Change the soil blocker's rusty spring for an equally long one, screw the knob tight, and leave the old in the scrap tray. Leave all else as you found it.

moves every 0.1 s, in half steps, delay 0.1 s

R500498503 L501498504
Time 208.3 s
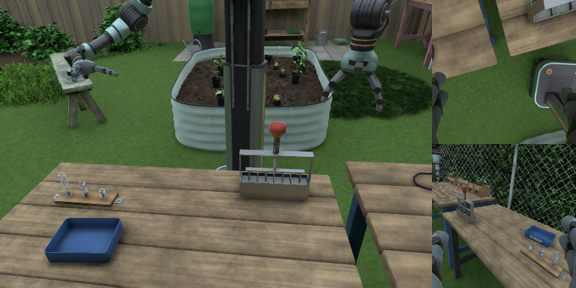C530 R386580523561507421422484439126t500425646i512574647m488574647e409542611 L594586450500600500411500546126t500575645i512426647m488426647e634486505

B500500505
B500500519
R501498501 B500500538
B500500554
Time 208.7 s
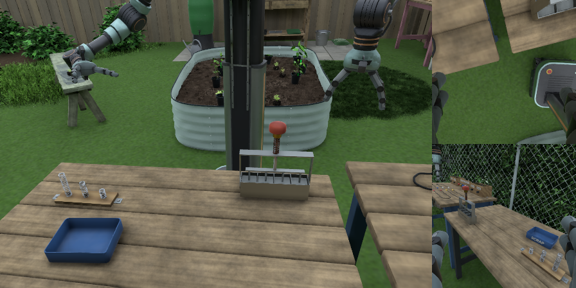C530 R388580518563507423424485436126t500425646i512574647m488574647e408542609 L599586453500600500410500543126t500575645i512426647m488426647e635486508

L504498501 B500500562
B500500565
B500500557
B500500545
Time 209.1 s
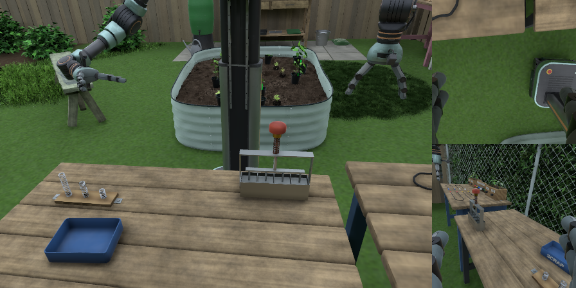C530 R403579496576507435437484424126t500425646i512574647m488574647e407542590 L623586469500600500404500527126t500575645i512426647m488426647e648486528

B500500528
hold
hold
hold
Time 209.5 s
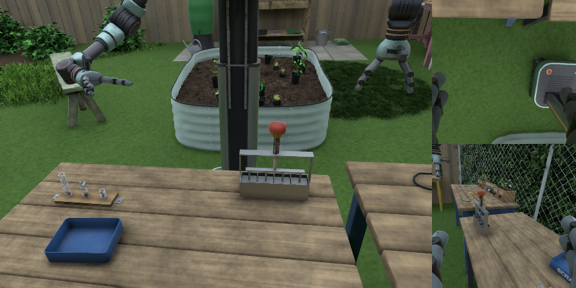C530 R410580488580507441442485420126t500425646i512574647m488574647e407542579 L631586476500600500402500520126t500575645i512426647m488426647e653486540

hold
hold
R517506500496494507500t500502500i500498500m500498500 L516500488494536497500t500497500i500503500m500503500e501538521
R533516499493488515500t500511500i500489500m500489500 L529504472489574494500t500489500i500511500m500511500e501560533
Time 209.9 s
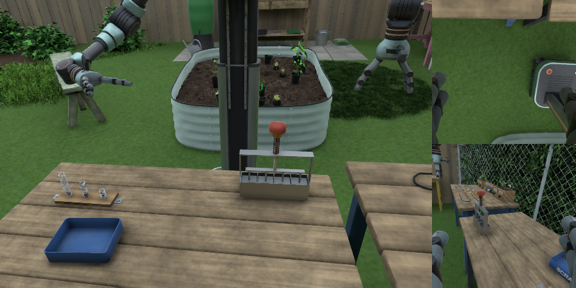C530 R410580488580507441442484420126t500425646i512574647m488574647e407542580 L631586476500600500402500522126t500575645i512426647m488426647e653486540

R550526497488482525500t500512500i500488500m500488500 L530508465486596491500t500488500i500512500m500512500e495578530
R559532495485478531500t500511500i500489500m500489500 L523508466489600488500t500489500i500511500m500511500e490576524
R569538494481474535500t500508499i500490499m500490499 L508508465492604486500t500492500i500511500m500511500
R572542494475470541500t500506500i500489500m500489500 L492508463496606484500t500494500i500511500m500511500
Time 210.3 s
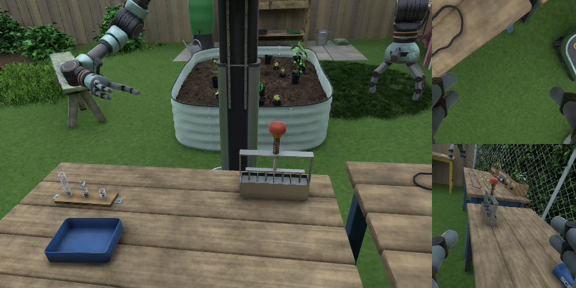C530 R420586487585518451458468415106t500438646i512561647m488561647e411544577 L636588468503599490438509578106t500562646i512439647m488439647e652499546

R572542491472466546500t500505500i500489500m500489500 L475506463499608484500t500495500i500511500m500511500
R570542488471462548500t500506500i500488500m500488500 L460504461503606486500t500494500i500511500m500511500
R567540486468460550500t500507500i500489500m500489500 L441500459503606486500t500493500i500511500m500511500
R560538484465458550500t500508500i500489500m500489500 L424498456504608487500t500492500i500511500m500511500
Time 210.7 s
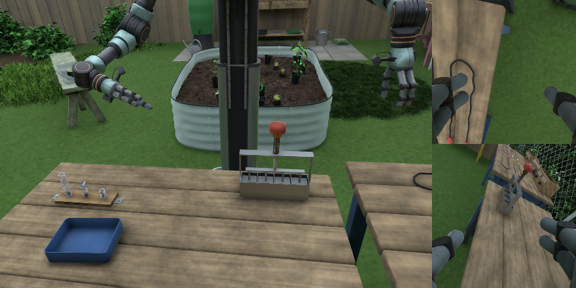C530 R436596485587538467494442418086t500445646i512548647m488548647e418548573 L630590459504599488509512599086t500555646i512452647m488452647e644520545

R553534480462458553500t500508500i500488500m500488500 L406496454506612489500t500492500i500505500m500505500
R543528475462458553500t500509500i500488500m500488500 L393494453509610492500t500491500i500504500m500504500
R534522472464458552500t500509500i500488500m500488500 L386492454509608492500t500491500
R527514468464458552500t500509500i500488500m500488500 L376490455507608493500t500500499i500504500m500504500
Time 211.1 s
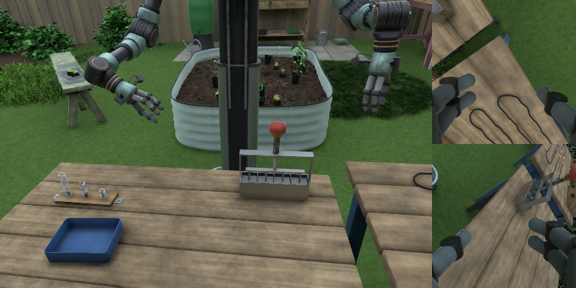C530 R446603480575562479541430442063t500454646i512534647m488534647e427552567 L610589450502600490577505563069t500546646i512459647m488459647e625538535

R519506462464458555500t500509500i500495500m500495500 L373490458507606493500t500490499i500512499m500512499
R511496459465460556500t500512500i500494500m500494500 L373488461507602496500t500499500i500501500m500501500
R504486458467460555500t500512500 L372488465506598497500t500487499i500507499m500507499
R497476453468460556500t500505500i500499500m500499500 L373490469504598499500t500501500i500494500m500494500
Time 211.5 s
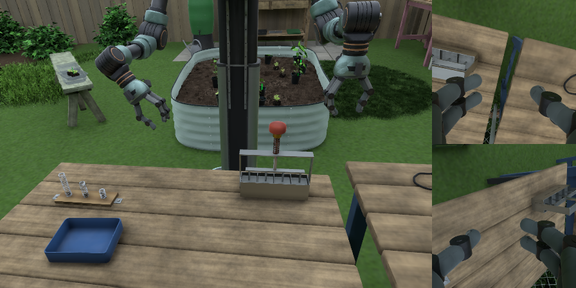C530 R449605472553582480579443477043t500466646i512526647m488526647e437554561 L584587441500600495600500494056t500540646i512466647m488466647e598547522

R492466452469462557500t500507498i500493498m500493498 L372490474504598499500
R488462459475470552500t500503500i500499500m500499500 L383490477503588497500
R486460466482476545500t500507499i500495499m500495499 L394488483503580497500
R485460473487480538500t500513497i500492498m500492498 L408488488501570499500i500499500m500499500
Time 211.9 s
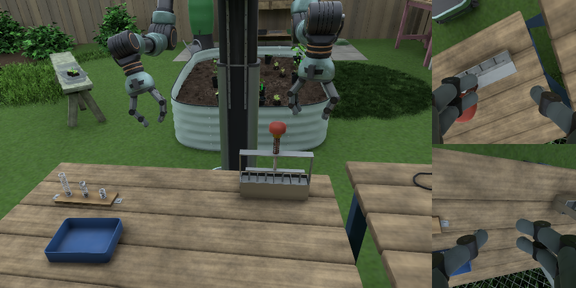C530 R446599462525593472597477508032t500473645i512522646m488522646e448555556 L558586435499600499575500434061t500540645i512462646m488462646e574545513

R486464480488484531500t500501500i500502500m500502500 L424488493501560499500
R490470487490488524500 L441490496500546500500
R494478491494494517500 L458492499500532500500
R497490497 L480496502500516500500
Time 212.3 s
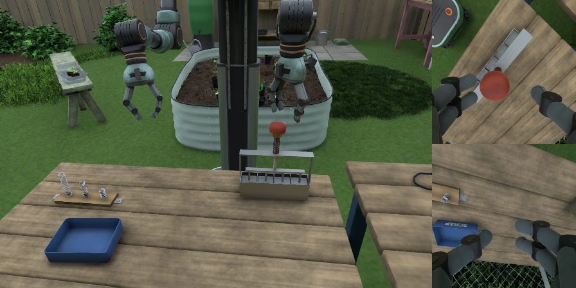C530 R443592457509594467598498519028t500477645i512522646m488522646e454554553 L543584433500600500543500410062t500540645i512461646m488461646e561541510

R500496500
hold
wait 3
R501496504 L501496504
L503496506
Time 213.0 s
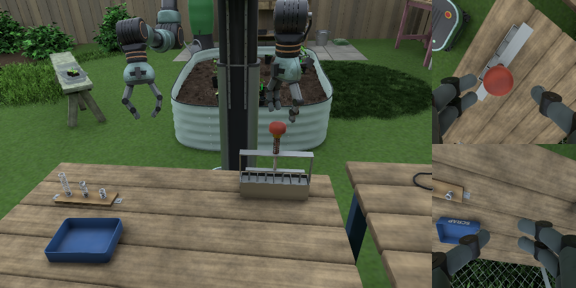C530 R443591457507594467598500519032t500475645i512524646m488524646e455554553 L541584433500600500539500408062t500540645i512461646m488461646e559540510

hold
hold
hold
L493514504t500499500i500501500m500501500
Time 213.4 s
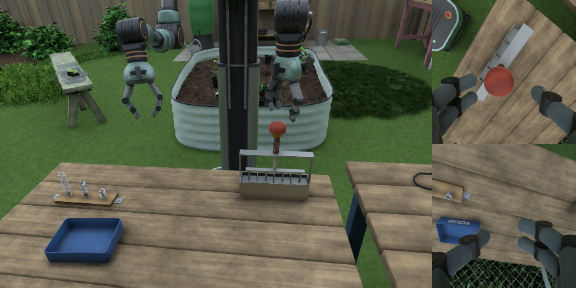C530 R443591457507594467598500519032t500475645i512524646m488524646e455554553 L542583434500600500539500408062t500540645i512461646m488461646e560540510

L486530505500502500500t500491499i500507499m500507499
L484542507t500497500i500503500m500503500
L490542504t500491499i500507500m500507500
L496538504t500481496i500515498m500515498
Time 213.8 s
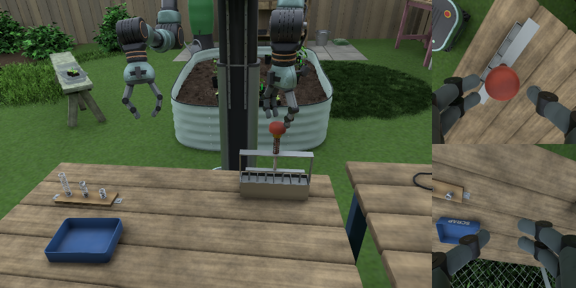C530 R443591457507594467598500519032t500475645i512524646m488524646e455554553 L539590434500600501538501408053t500535645i512465646m488465646e558541511

L500528503t500495500i500504500m500504500
L501516501t500505501i500497500m500497500
L501508504500502500500t500510502i500493501m500493501
Lt500509501
